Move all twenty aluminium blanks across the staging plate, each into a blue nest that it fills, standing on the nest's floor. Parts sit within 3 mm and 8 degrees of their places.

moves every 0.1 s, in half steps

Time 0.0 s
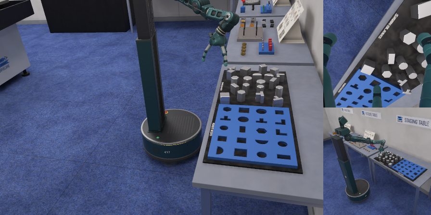C530 R573667663500600500599500483148t500416653i573542653m427542653e555600715

hold
B500500498
B500500493
B500500485
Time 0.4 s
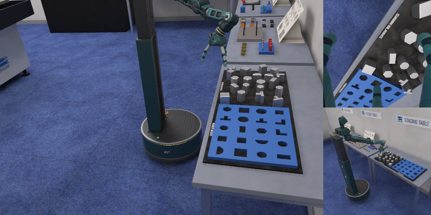C530 R571667662500600500598500482148t500416653i573542653m427542653e555600714

B500500477
B500500470
B500500463
R497500500 B500500456
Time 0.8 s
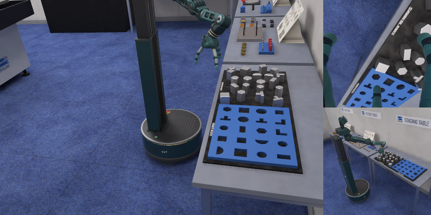C530 R559667654500600500596500472148t500416653i573542653m427542653e548600709

B500500450
R497500500 B500500445
R499500499 B500500439
B500500434
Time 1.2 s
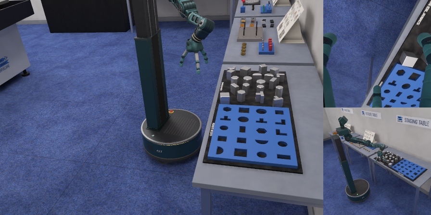C530 R534667645500600500590500456148t500416653i573542653m427542653e534600701

B500500429
B500500426
B500500422
B500500420
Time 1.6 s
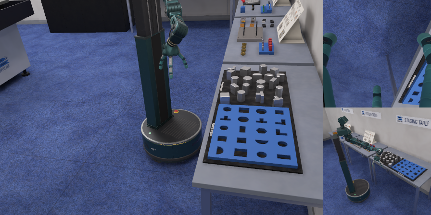C530 R501667639500600500578500437148t500416653i573542653m427542653e514599694

B500500417
R497500501 B500500416
B500500415
B500500415
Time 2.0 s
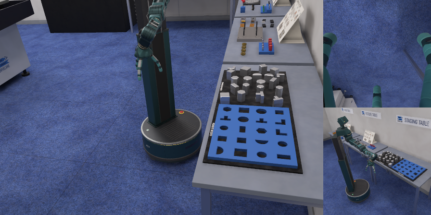C530 R463667641500600500560500420148t500416653i573542653m427542653e490600691

B500500415
B500500417
R502498500 B500500418
B500500421
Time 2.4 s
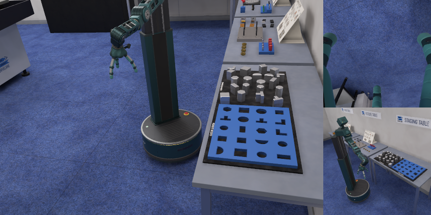C530 R427667653500600500538500407148t500416653i573542653m427542653e465600694

B500500424
B500500428
B500500432
B500500438
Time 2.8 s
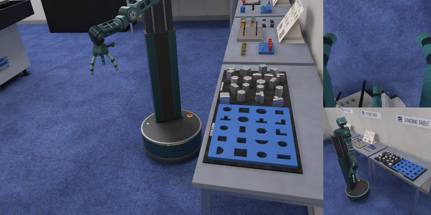C530 R400667669500600500517500402148t500416653i573542653m427542653e446600702

R502500499 B500500443
B500500449
B500500455
B500500461
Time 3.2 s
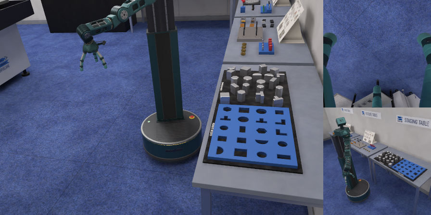C530 R384667684500600500503500400148t500416653i573542653m427542653e433600711

B500500468
R502500499 B500500476
B500500483
R503500496 B500500490
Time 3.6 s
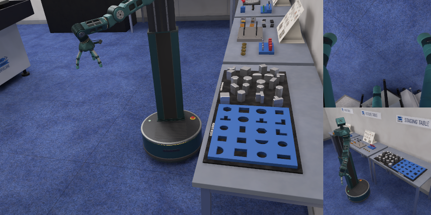C530 R377667691500600500496500400148t500416653i573542653m427542653e427600715

B501500496
B505500500
B512500501
B521500501
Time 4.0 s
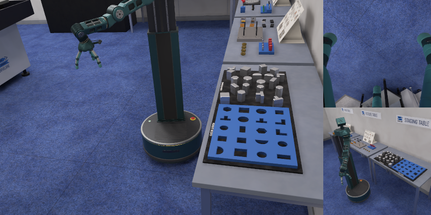C530 R377667689500600500496500400148t500416653i573542653m427542653e426599713

B528500501
B535500500
B541500500
B547500500
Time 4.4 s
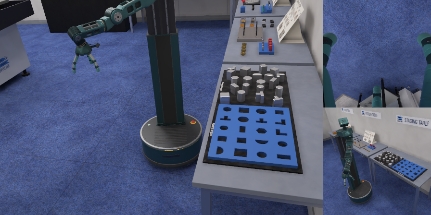C530 R376667672500600500496500400148t500416653i573542653m427542653e426600699

B553500500
B558500500
B562500500
B566500500
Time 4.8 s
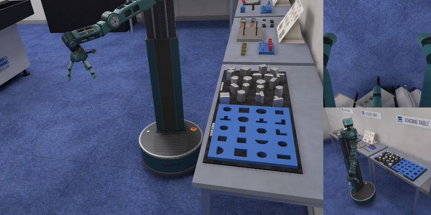C530 R375667647500600500496500400148t500416653i573542653m427542653e425599674

B569500500
B571500500
B572500500
B572500500
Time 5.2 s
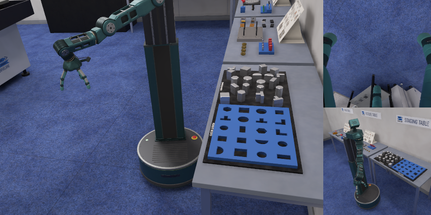C530 R374667616500600500496500400148t500416653i573542653m427542653e423599644

B572500500
B572500500
B569500500
B567500500
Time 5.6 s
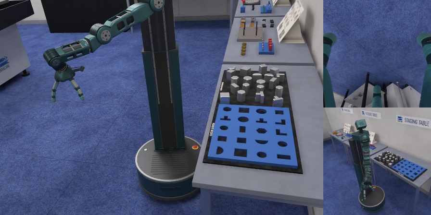C530 R372667585500600500496500400148t500416653i573542653m427542653e422599613

B564500500
B560500500
B554500500
B548500500
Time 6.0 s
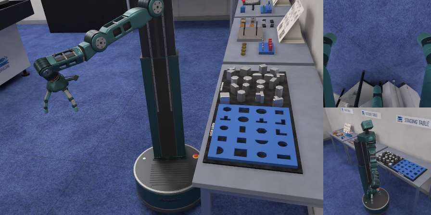C530 R371667560500600500496500400148t500416653i573542653m427542653e421599587

B543500500
B537500500
B530500500
B523500500
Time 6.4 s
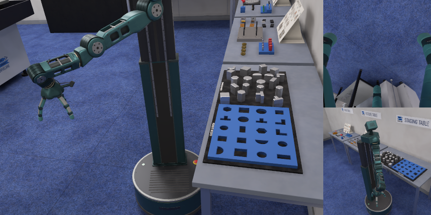C530 R371667545500600500496500400148t500416653i573542653m427542653e420599571

B516500500
B508500500
B502500502
B499500508
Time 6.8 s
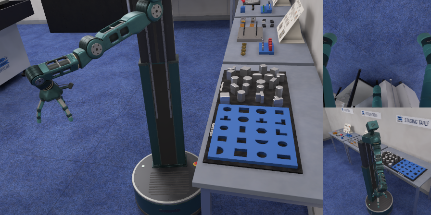C530 R371667542500600500496500400148t500416653i573542653m427542653e420599566

B499500516
B500500525
R503500496 B500500533
B500500541
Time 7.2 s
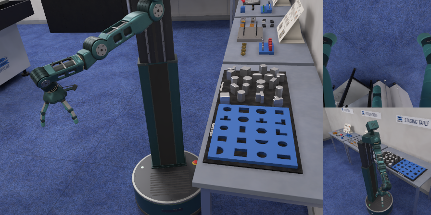C530 R379667533500600500504500400148t500416653i573542653m427542653e425600562

R503500496 B500500547
B500500553
B500500560
B500500565
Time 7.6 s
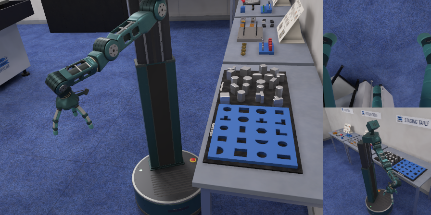C530 R398667517500600500521500402148t500416653i573542653m427542653e438599554

B500500570
R502500500 B500500574
B500500578
B500500581
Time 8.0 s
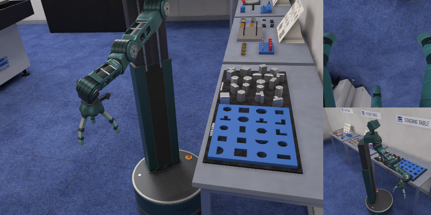C530 R428667501500600500542500409148t500416653i573542653m427542653e458600546

B500500583
B500500584
B500500584
B500500584
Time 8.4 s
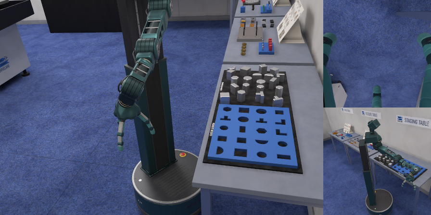C530 R465667491500600500563500423148t500416653i573542653m427542653e482600542

B500500583
B500500581
B500500577
B500500573
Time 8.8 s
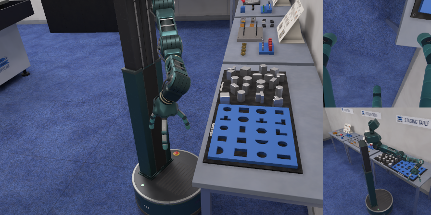C530 R501667491500600500580500440148t500416653i573542653m427542653e506600544

B500500569
B500500565
B500500559
B500500552
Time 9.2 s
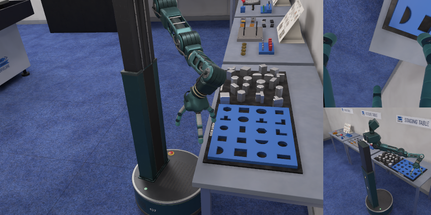C530 R528667496500600500590500456148t500416653i573542653m427542653e524600550

B500500545
R498500499 B500500538
B500500531
R497500500 B500500524
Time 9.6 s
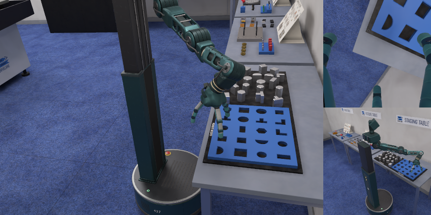C530 R544667502500600500594500466148t500416653i573542653m427542653e534599555

B500500515
R497500500 B500500507
hold
hold
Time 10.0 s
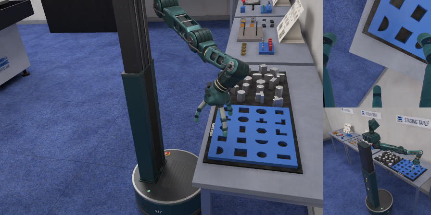C530 R546667503500600500595500468148t500416653i573542653m427542653e537600557

hold
hold
R514506506500494497500t500502500i499499500m501499500
R533516512501486496500t500507500i494497500m506497500
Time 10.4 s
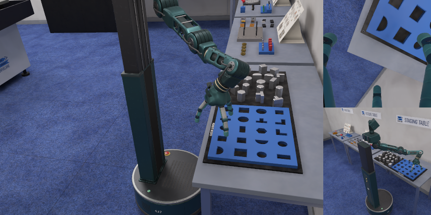C530 R548668503501600500596499471148t500417653i572542653m428542653e537601558

R562530525501472493500t500512500i490494500m510494500
R589538537501460487500t500511500i490494500m510494500
R608548555503448486500t500509500i491495500m509495500
R615548568503442486500t500506500i491495500m509495500
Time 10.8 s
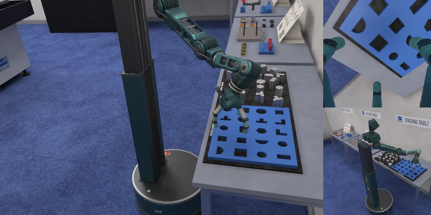C530 R568676513509600504600491503122t500431653i560535653m440535653e544612565

R614546581501440484500t500504500i491495500m509495500
R604542588500438486500t500505500i491495500m509495500
R593538594501438487500t500507500i491495500m509495500
R585534599500438489500t500508500i490494500m510494500
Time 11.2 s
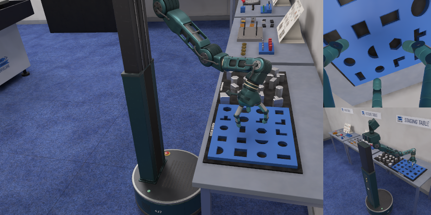C530 R590685533515598511587482546101t500438653i549528653m451528653e550627581

R573530605498436490500t500508500i490494500m510494500
R563528610498436490500t500508500i490494500m510494500
R551524611498438490500t500508500i496498500m504498500
R541522616497436492500t500508500i496498500m504498500
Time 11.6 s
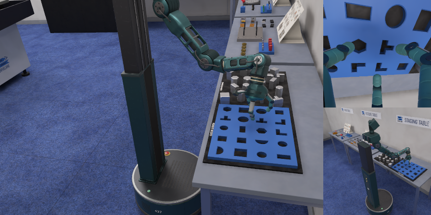C530 R602691557515597516554478581080t500448653i540523653m460523653e551640597

R527520616496436493500t500509500
R515518616494438494500t500502499i494497499m506497499
R503516615493438496500t500512497i482490495m518490495
R490514613493438496500t500504500i499500500m501500500
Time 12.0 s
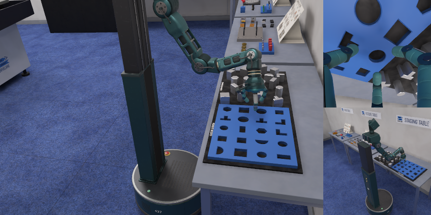C530 R605694582510598517510482598058t500457651i530517651m470517651e544651614

R477512609491438497500t500510499i493496498m507496498
R466512606490438499500t500498501i509505502m491505502
R454510601490438499500
R444506594492438500500
